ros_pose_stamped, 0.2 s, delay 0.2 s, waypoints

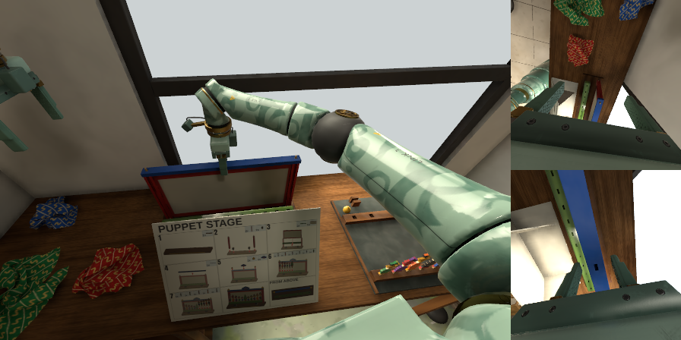R 568 -71 276, 2 1 -100, 98 -18 1, 54. L 585 298 466, 0 0 -100, 98 -18 0, 110. Base. Camera 105 -25 687, 69 -22 -69, -31 -95 0
right_pose: {position: {x: 0.5683, y: -0.0711, z: 0.2760}, orientation: {x: 0.769, y: 0.639, z: 0.008, w: 0.002}}
right_gripper: {position: 0.0537}
left_pose: {position: {x: 0.5849, y: 0.2976, z: 0.4661}, orientation: {x: 0.769, y: 0.640, z: 0.001, w: 0.001}}
left_gripper: {position: 0.1100}
base: {forward: 0.0000, left: 0.0000, turn_left: 0.000}

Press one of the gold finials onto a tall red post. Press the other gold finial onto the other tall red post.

right_pose: {position: {x: 0.5622, y: -0.0918, z: 0.3065}, orientation: {x: 0.803, y: 0.596, z: 0.007, w: 0.002}}
left_pose: {position: {x: 0.5667, y: 0.2717, z: 0.4559}, orientation: {x: 0.816, y: 0.578, z: 0.000, w: 0.001}}
left_gripper: {position: 0.0623}
